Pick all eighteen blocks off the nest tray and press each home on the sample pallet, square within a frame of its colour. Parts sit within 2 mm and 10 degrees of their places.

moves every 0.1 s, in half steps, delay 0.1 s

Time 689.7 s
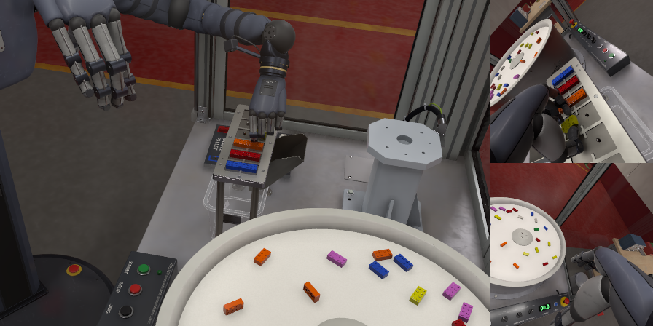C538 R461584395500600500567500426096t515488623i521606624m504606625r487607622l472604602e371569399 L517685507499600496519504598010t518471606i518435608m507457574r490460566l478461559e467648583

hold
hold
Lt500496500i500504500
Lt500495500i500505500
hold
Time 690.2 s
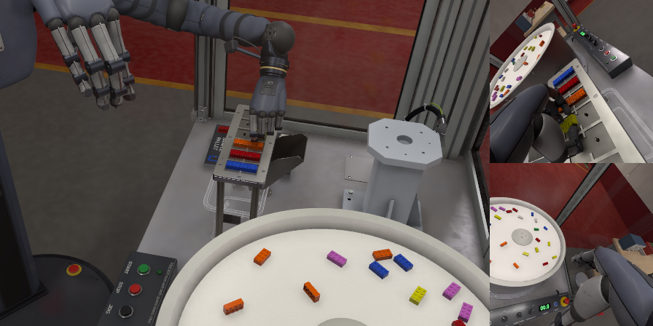C538 R460584395500600500567500426096t515488623i521606624m504606625r487607622l472604602e371569399 L517686507499600493519507598009t518470606i518435608m507457574r490460566l478461559e466649583

Li501505500
Lt500503500i500501500
Lt500495496i501507496m500500499r500500498l501500499
Lt502486492i503514492m500500497r500500497l501500497
L500508500t503480489i504518489r500500497
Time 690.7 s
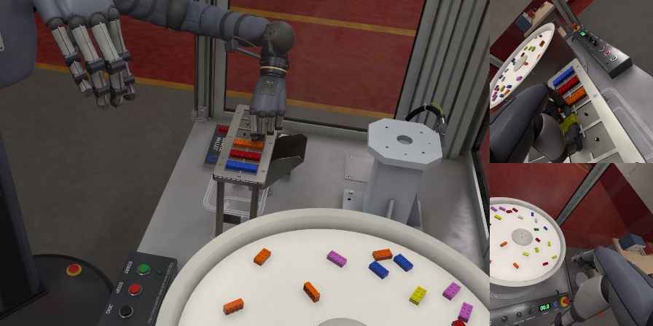C538 R460584395500600500567500426096t515488623i521606624m504606625r487607622l472604602e371569399 L517686507499600493519507598004t518467606i518439607m507457574r490460566l479461559e466649583

Lm500500497r500500497l501500497
Lt502479487i503519489m500500497r500500497
Lm500500497r500500497l500500498
Lm500500497r500500497l500500498
hold
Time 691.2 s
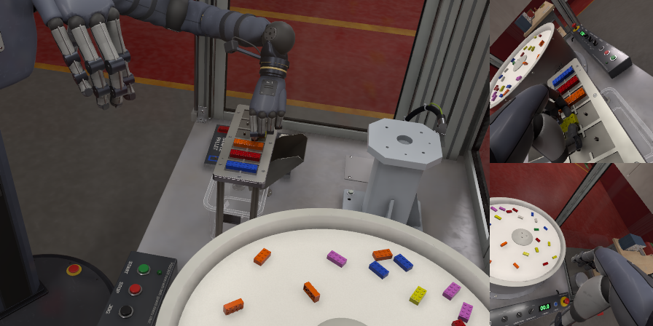C538 R460584395500600500567500426096t515488623i521606624m504606625r487607622l472604602e371569399 L517686507499600493519507598003t518466606i518440607m507456569r490460561l479461555e466649583

Lm500500497r500499497l500499498
hold
L499506499504500501500m500500497
L500504497507500501500m500499498r500499499l500499499
L503502497507500504500
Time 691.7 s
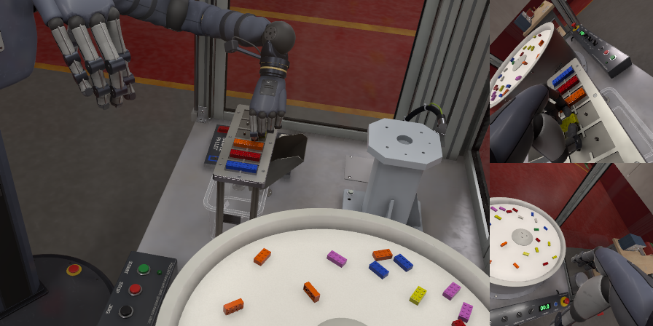C538 R460584395500600500567500426096t515488623i521606624m504606625r487607622l472604602e371569399 L517686507499600495519506598003t518466607i518440608m507456564r490459557l479460552e467649583

L505502497509500505500
L499504499507500495500t502479486m500499499r499499499l500499499
L493506499506498487500
L497504497507498495500
L505500497509500508500
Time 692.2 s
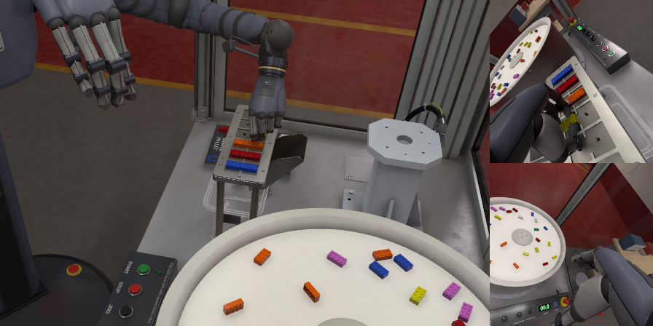C538 R461584395500600500567500426096t515488623i521606624m504606625r487607622l472604602e371569399 L517685507502600499519500598004t518466607i518440608m507455563r490458556l478458551e468647584

L500504497506502503500
L491506498502500491500
L496504499501500499500
L504500498503500508500
L500502497503500503500
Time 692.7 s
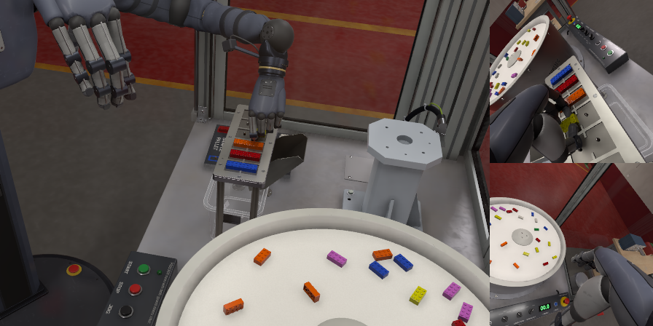C538 R460584395500600500567500426096t515488623i521606624m504606625r487607622l472604602e371569399 L517685507500600502519498598004t519467607i518440608m507455563r490458556l478458551e468646583

L493506499500500492500
L496502499501500499500
L504500498503500508500
L501502499501500501500
L493504499500500492500e488496516
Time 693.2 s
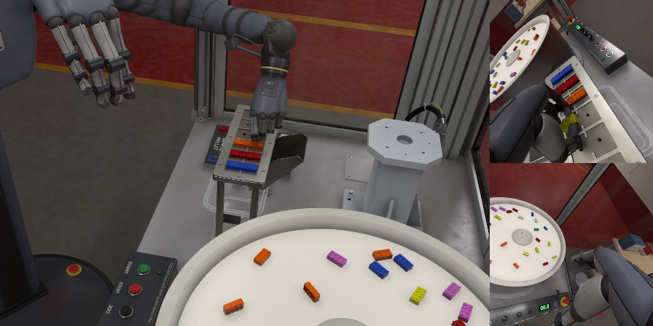C538 R460584395500600500567500426096t515488623i521606624m504606625r487607622l472604602e371569399 L518685507499600502519498598004t519466607i518440608m507455563r490458556l478458551e470645582

L496502499501500499500
L504498498503500508500
L501500499501502501500
L493504499500502492500
L497500500500500497500
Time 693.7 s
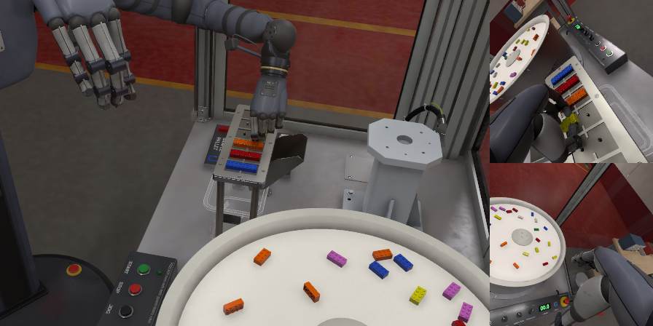C538 R461584395500600500567500426096t515488623i521606624m504606625r487607622l472604602e371569399 L518685507501600502519498598004t519466607i518440608m507455563r490458556l478458551e470644583

L506498500503500508500
L503500500501500501500
L493502499498500490500e487494518
L494500500500500497500
L506496500502500510500
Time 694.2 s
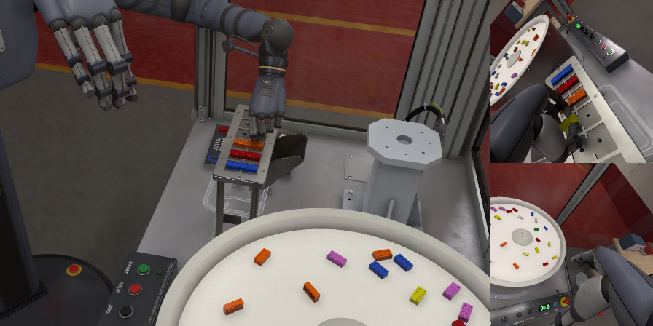C538 R461584395500600500567500426096t515488623i521606624m504606625r487607622l472604602e371569399 L517685507503600502519498598004t519466607i518440608m507455563r490458556l478458551e469643584

L503500500500500503500
L494504500500500492500
L497500500500500497500
L506494500500500508500
L501498499500500503500
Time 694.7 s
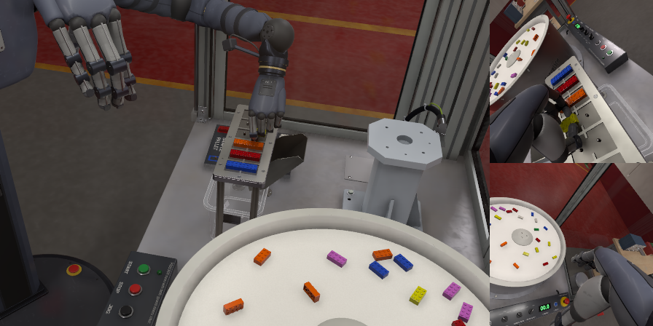C538 R461584395500600500567500426096t515488623i521606624m504606625r487607622l472604602e371569399 L517684507500600502519498598004t519466607i518440608m507455563r490458556l478458551e470642585

L492504500500500492500e488496516
L497502500500500497500
L507494501502500507500t502478485r500499500
L503496500501500501500
L492504500500500492500
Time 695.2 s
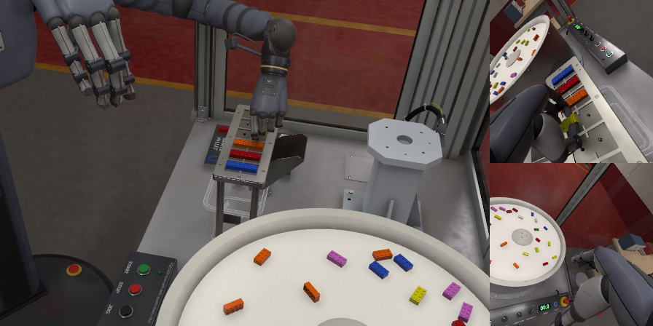C538 R460584395500600500567500426096t515488623i521606624m504606625r487607622l472604602e371569399 L518684507499600503519497598004t519466607i518440608m507455563r490458556l478458551e471641584

L496502499499500499500
L507494498500500508500e516488491
L503496500500500503500
L493502502500500492500
L497502500500500497500
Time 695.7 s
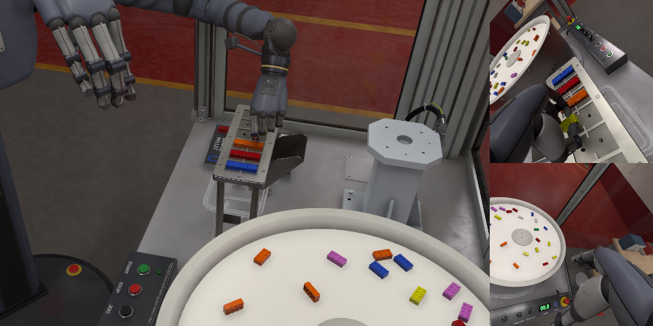C538 R461584395500600500567500426096t515488623i521606624m504606625r487607622l472604602e371569399 L517684507500600503519497598004t519466607i518440608m507455563r490457556l478458551e471639585

L507494498500500508500
L503496500500500503500
L493504502500500492500e488492516
L496502502500500497500
L507492498500500508500
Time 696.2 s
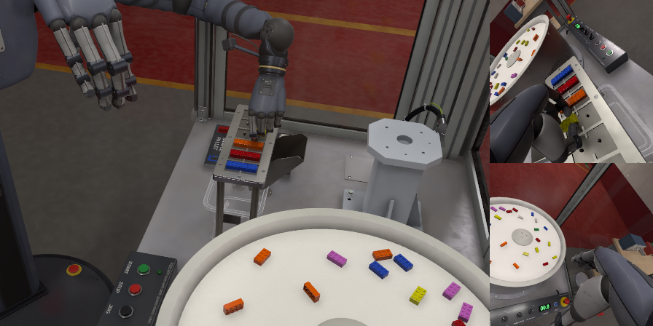C538 R461584395500600500567500426096t515488623i521606624m504606625r487607622l472604602e371569399 L517685507502600503519497598004t519466607i518440608m507455563r490457556l478458551e470639586

L501496499500500503500
L492504500500500492500
L497502500500500497500e499492507
L508494500500500508500e516486491
L503496500500500503500
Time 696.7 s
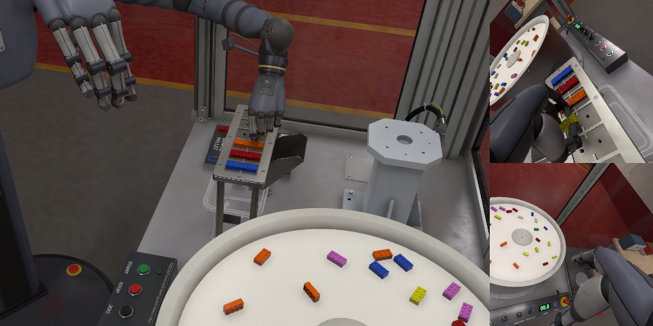C538 R460584395500600500567500426096t515488623i521606624m504606625r487607622l472604602e371569399 L517684507500600503519497598004t519466607i518440608m507455563r490457556l478458551e471637586

L492504500498500490500
L492504500498500493500
L500496500500500503500
L506494500
hold
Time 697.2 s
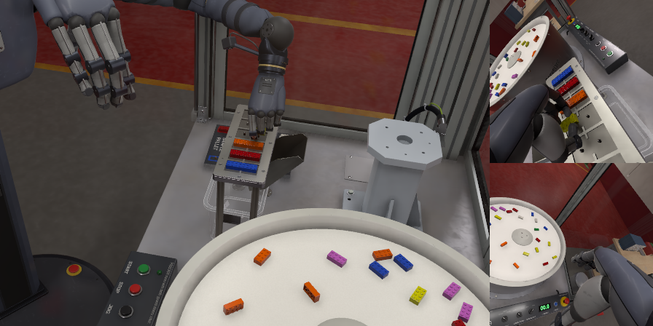C538 R460584395500600500567500426096t515488623i521606624m504606625r487607622l472604602e371569399 L517683507501600502519497598004t519466607i518440608m507455563r490457556l478458551e471636587

L500500500
hold
hold
hold
L500494500t501480486i504517490
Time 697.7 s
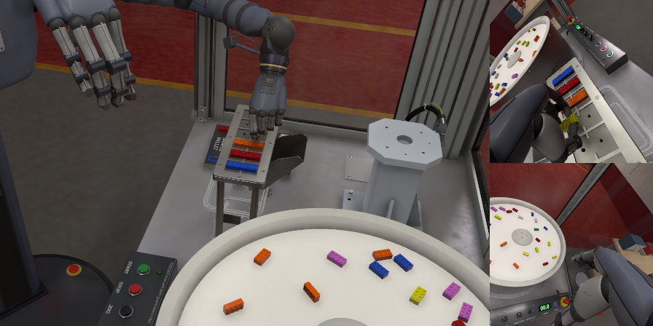C538 R461584395500600500567500426096t515488623i521606624m504606625r487607622l472604602e371569399 L517683507501600502519498598004t519466607i518440608m507455563r490457556l478458551e472635586

L499490501t500483489i503515492
L495494512t500485490i503513493
L488500522497500500500t500487491i502511494
L484504526496500502500t501488492
L486508528496500502500t501489494i500510495
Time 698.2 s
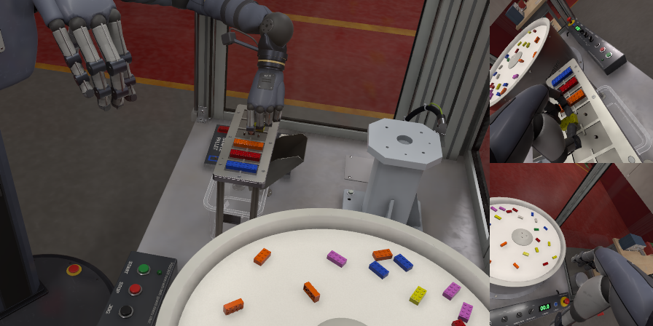C538 R461584395500600500567500426096t515488623i521606624m504606625r487607622l472604602e371569399 L516682510501600501519499598004t517466606i519440608m507455563r490457556l478458551e470636588

L492510517t502490494i502509495
L496512504
L499512499e503494500
L500510497i501508496e503494500
L500506500t501491495
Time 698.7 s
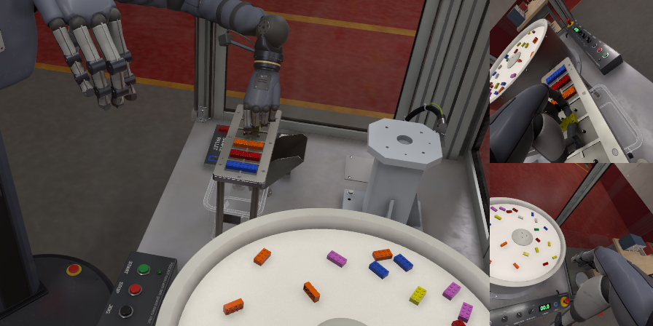C538 R461584395500600500567500426096t515488623i521606624m504606625r487607622l472604602e371569399 L514685512500600500519500598004t517466605i519440608m507455563r490457556l478458551e466638591

hold
hold
L500500500
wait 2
Lt501493497i501506497
Lt500498499i500502499
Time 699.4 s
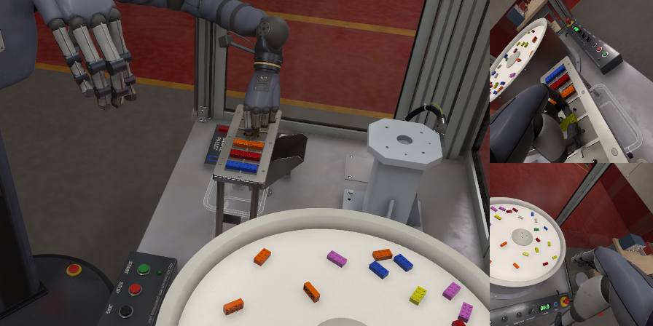C538 R461584395500600500567500426096t515488623i521606624m504606625r487607622l472604602e371569399 L514686512500600500519500598004t517466605i518439608m507455563r490457556l478458551e466638591

L500496500t500501500i500499500
L500494500t500502500i500498500
L500494500t500504500i500497500
L499494499t500505500i500496500
L499490499t500504500i499495499m500501505r500500503l500502503
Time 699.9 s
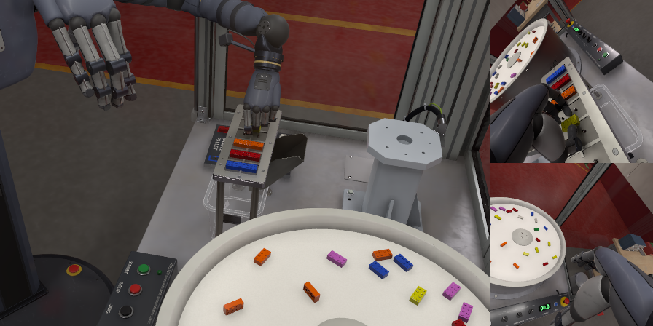C538 R461584395500600500567500426096t515488623i521606624m504606625r487607622l472604602e371569399 L514685512500600500519500598009t517469606i518437608m507455563r490457556l478458551e466638591

L499484501500500497500m500502507r500501504l500501503
L499482501497500489500t500501501i500499500m500502507r500502507l501502506
L500482500495500479500m500500506l501501503
L500484500496500475500m500500504r500499503
L499484501497500473500m500500503r500500502l500500502
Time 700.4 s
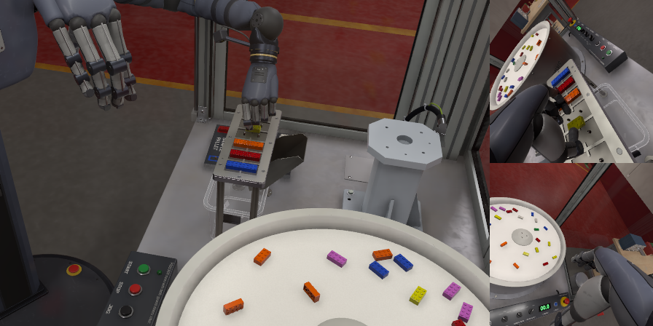C538 R461584395500600500567500426096t515488623i521606624m504606625r487607622l472604602e371569399 L515681512510599497519501598013t517473606i518433608m507457572r490459563l478460556e464639592

L499490501498500482500r500500502
hold
L501500499r500501501l501500502
Lr500501501
hold
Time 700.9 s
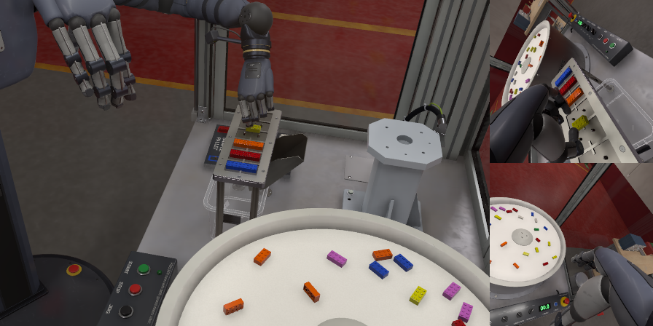C538 R461584395500600500567500426096t515488623i521606624m504606625r487607622l472604602e371569399 L515679513521598496519500598013t517473607i518433608m507457574r490459566l479460559e459642594

L499506499500502503500
L500514500500504506500
L500520500
L500522500
L499520499
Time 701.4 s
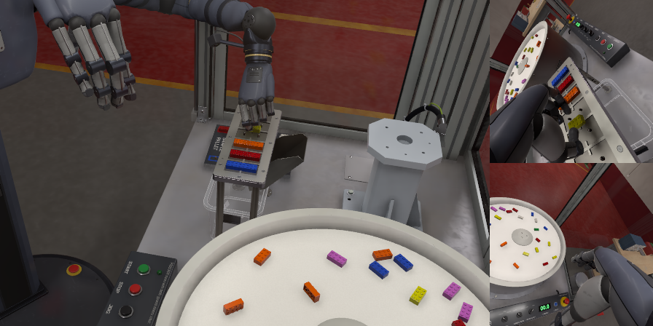C538 R461584395500600500567500426096t515488623i521606624m504606625r487607622l472604602e371569399 L515682512518598496521500598013t517473607i518433608m507457574r490460566l479460559e460642593

L499516499
hold
hold
hold
Lt500495500i500505500
hold
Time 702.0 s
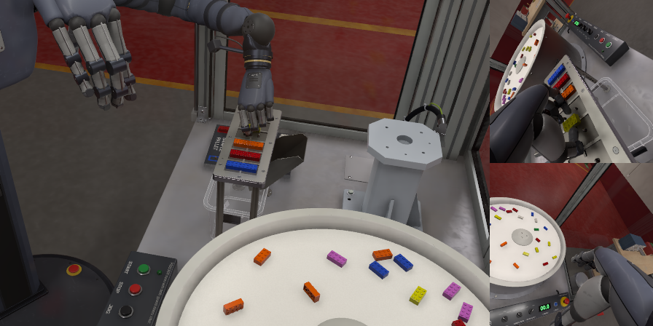C538 R461584395500600500567500426096t515488623i521606624m504606625r487607622l472604602e371569399 L515685512518598496521500598012t517473607i518433608m507457574r490460566l479460559e460643593

L499500501i500505500
Li501505500
L500500500i501505500
Li500501500
Lt500499498i500503498r500500499l500500499
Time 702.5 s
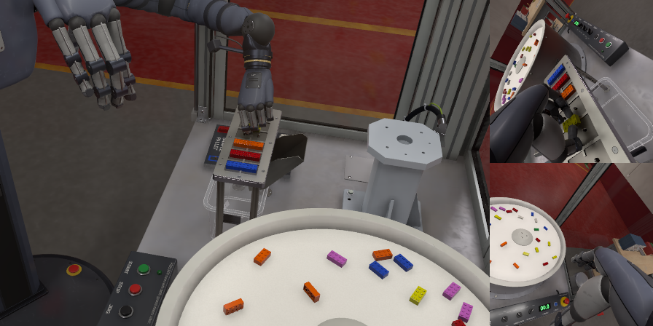C538 R461584395500600500567500426096t515488623i521606624m504606625r487607622l472604602e371569399 L515685512518598496521500598005t517468607i518441609m507457574r490460566l479460559e460643593

Lt501495497i501505496m500500497r500500497l500500497
Lt501493496i501507495
Li501507496m500500497r500500497l501500497
Lt501492497i502509496m500500497r500500497
Lm500500497l501499498
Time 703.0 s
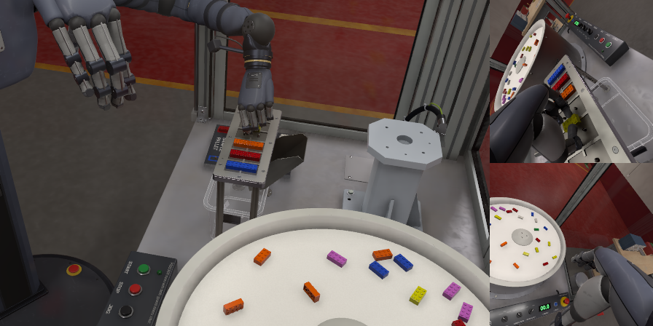C538 R461584395500600500567500426096t515488623i521606624m504606625r487607622l472604602e371569399 L515685512518598496521500598003t518467606i518440608m507457571r490460562l479460556e460643593

Lm500500497r500500497l500500498
Lm500500497l500500498
Lm500500497r500499497l500500498
hold
Lm500499497r500499498l500499498
hold
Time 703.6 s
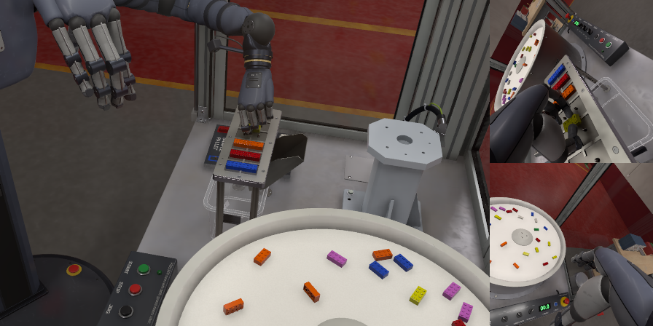C538 R461584395500600500567500426096t515488623i521606624m504606625r487607622l472604602e371569399 L515685512518598496521500598003t518467606i519441608m507457565r490459558l479460553e460643593

L500498500
L500492500m500499499r500499499l500499499
L500480500
L500470500
L500464500r499498499
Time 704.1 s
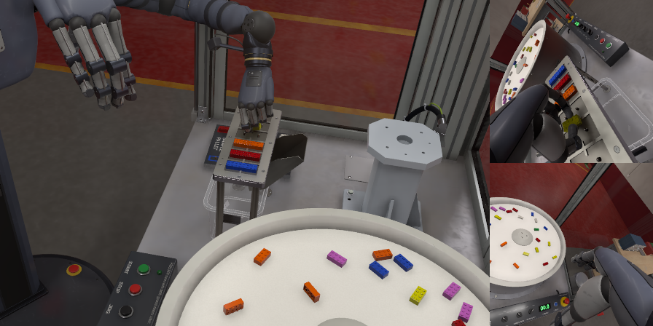C538 R461584395500600500567500426096t515488623i521606624m504606625r487607622l472604602e371569399 L515683512518598496521500598004t518467607i519441608m507455563r490458556l478458551e460643593

L499464499
L499470499
hold
hold
L500500500
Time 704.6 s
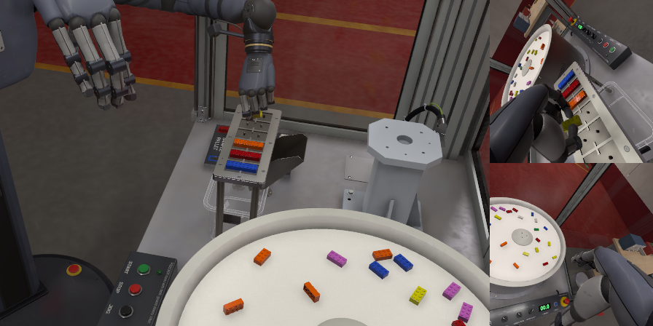C538 R461584395500600500567500426096t515488623i521606624m504606625r487607622l472604602e371569399 L515676512518598496521500598004t518467607i519441608m507455563r490457555l478458551e461641593

hold
L500498503499496501500
L502498507497488503500
L500498518496480504500
L500494535493472505500
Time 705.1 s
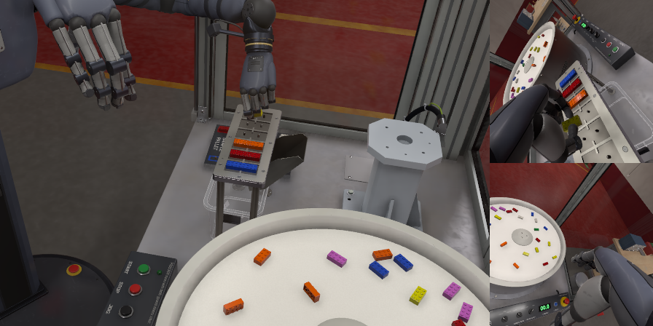C538 R461584395500600500567500426096t515488623i521606624m504606625r487607622l472604602e371569399 L515675513517598495515502599004t518467607i519441608m507455563r490457555l478458551e460642594

L499494552493466505500e447528520
L498496565493464505500e440526522
L495500571495464506500
L495504574493464507500
L493510574495464506500
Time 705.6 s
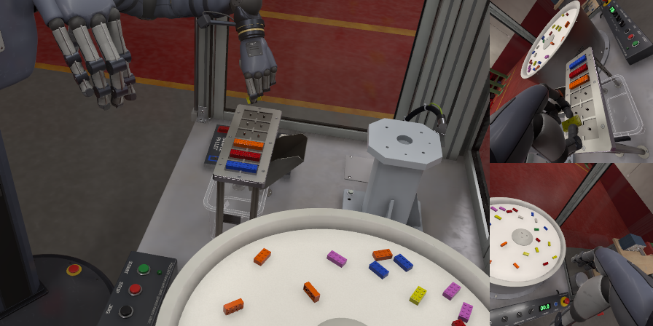C538 R461584395500600500567500426096t515488623i521606624m504606625r487607622l472604602e371569399 L515675529514599494484509598004t518467607i519441608m507455563r490457556l478458551e446649598

L490516574495464506500
L487522574495464506500
L484528572493464507500
L482536568495466509500
L482542565496466507500
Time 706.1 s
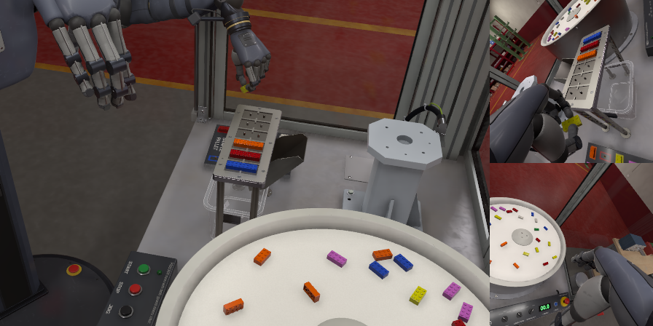C538 R461584395500600500567500426096t515488623i521606624m504606625r487607622l472604602e371569399 L511680549510599491451512587004t518467607i519441608m507455563r490457555l478458551e428656600

L482548562496464507500
L479554559495464509500
L477560555495466509500
L476564551495466509500
L476570545495466509500
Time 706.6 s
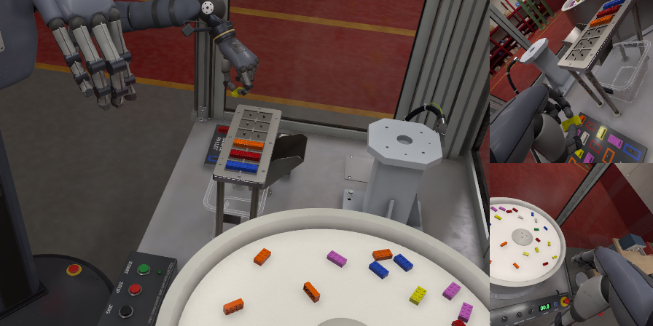C538 R461584395500600500567500426096t515488623i521606624m504606625r487607622l472604602e371569399 L506694564505599489426511566004t518467607i519441608m507455563r490457556l478458551e412662597

L475576540493464510500
L476580535495464512500
L476582532495466512500
L479582527496466510500
L481582521498466511500
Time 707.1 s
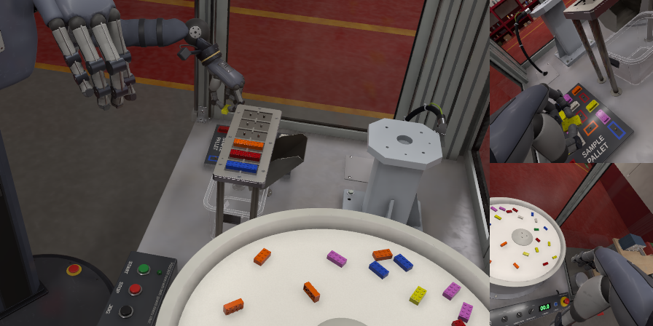C538 R461584395500600500567500426096t515488623i521606624m504606625r487607622l472604602e371569399 L500716574499599484408506538004t518467607i519441608m507455563r490457556l478458551e401668590

L484574515498468511500
L490558508498472509500
L496546504500480506500
L499540501
L499528501
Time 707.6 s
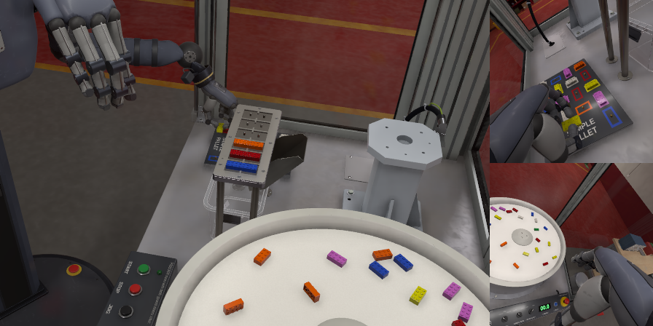C538 R461584395500600500567500426096t515488623i521606624m504606625r487607622l472604602e371569399 L497732577496598481401498515004t518467607i519441608m507455563r490457556l478458551e397674582

L500514500500500500500
hold
hold
hold
L499514501493500505500
L499532504486500506500
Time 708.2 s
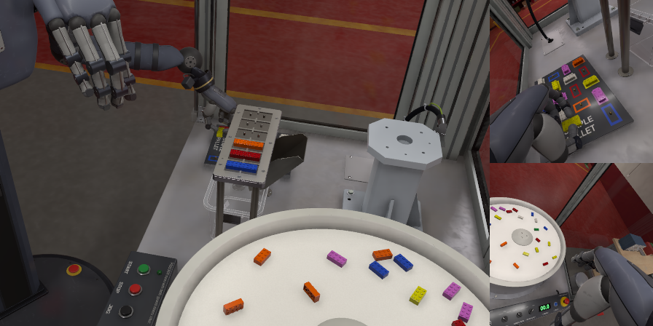C538 R461584395500600500567500426096t515488623i521606624m504606625r487607622l472604602e371569399 L497735577496598481401498515004t518467607i519441608m507455563r490457555l478458551e398675581

L500538503488500505500
L500532500
L500524500
L499516499
L499510499
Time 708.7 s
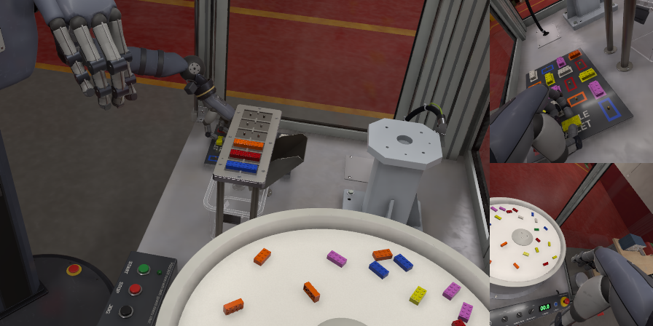C538 R461584395500600500567500426096t515488623i521606624m504606625r487607622l472604602e371569399 L497743577492596474401496515004t518467607i519441608m507455563r490457555l478458551e402676581

L500508500
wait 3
Lt500496497i500504498
L499502501t500499500i500501500
L499500501t500502500i500499500
L499498501t500503500i500497500
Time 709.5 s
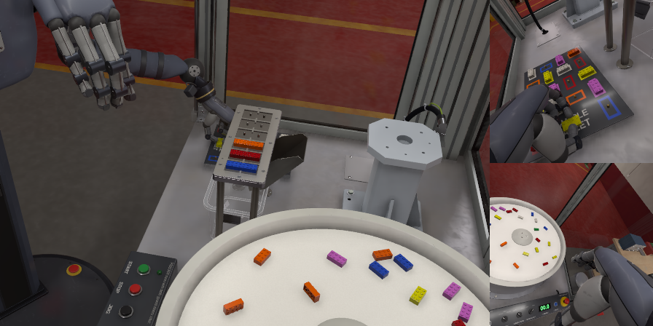C538 R461584395500600500567500426096t515488623i521606624m504606625r487607622l472604602e371569399 L497745577492596474401496515004t518467607i519441608m507455563r490457555l478458551e402676580

L500496500t500505502i500495500
L500492500t499505500i499493500m500501504r500502504l500501503
L500488500m500502507
L500484500503500500500t499501499m500502507r500502507l501502506
L499486499513500498500i499499500m499500506r500500504l501501503
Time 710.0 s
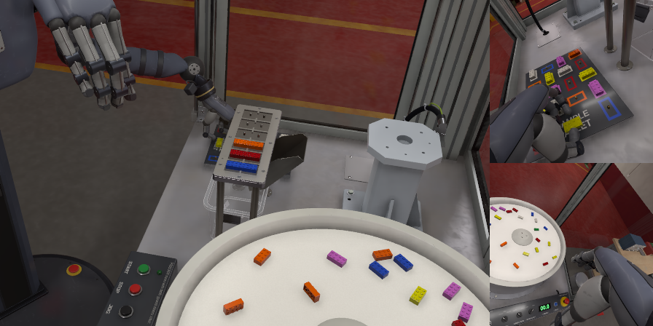C538 R461584395500600500567500426096t515488623i521606624m504606625r487607622l472604602e371569399 L497743577492596475401496515013t517474607i518433608m507457568r490459559l478459553e402676581

L497490497524502494500m499500505r500500504l500500503
L497492495531502493500l500500502
L498492496532500491500m500500502r500500502
L498492496532500491500r500500502
L498492496531502493500l501500501
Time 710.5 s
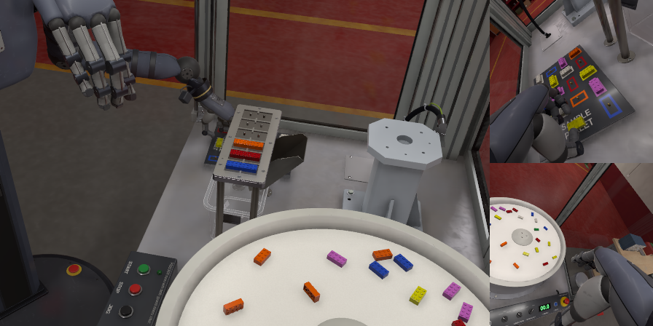C538 R461584395500600500567500426096t515488623i521606624m504606625r487607622l472604602e371569399 L496740578498600498401498514013t517473607i517433608m506457574r490459564l478460558e397676579

L498492496531502493500r500501501
L497494497529500494500
L499496499520500496500l500501501
hold
hold
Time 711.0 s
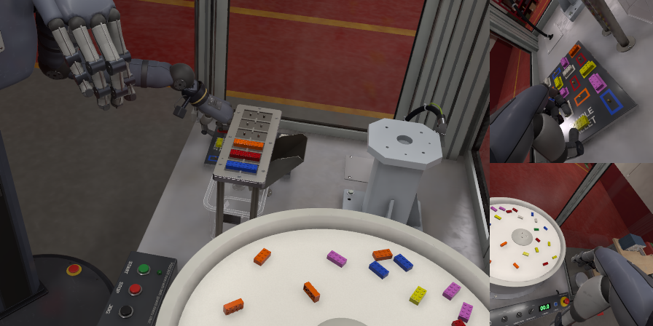C538 R461584395500600500567500426096t515488623i521606624m504606625r487607622l472604602e371569399 L496738578503598521401500515013t517473607i517433608m506457574r490460566l479461559e392679571

hold
L500510500499500499500
L500520500497500497500
L500524500
L500522500
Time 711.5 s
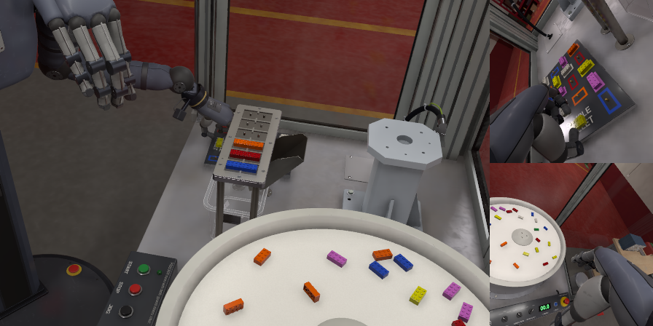C538 R461584395500600500567500426096t515488623i521606624m504606625r487607622l472604602e371569399 L496741578504598520401501515013t517473607i517433608m506457574r490460566l478461560e392680570

L500520500
L500516500
L500510500
hold
hold
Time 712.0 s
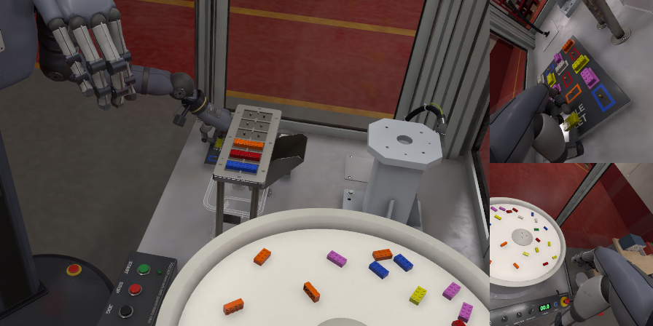C538 R461584395500600500567500426096t515488623i521606624m504606625r487607622l472604602e371569399 L496745578504598519401501515013t517473607i517433608m506457574r490460566l478461560e393680570

hold
Lt501495500i501505500
hold
Lt500496500i500506500
Li501506500
Lt500499500i501506500
Lt500500499i500501499
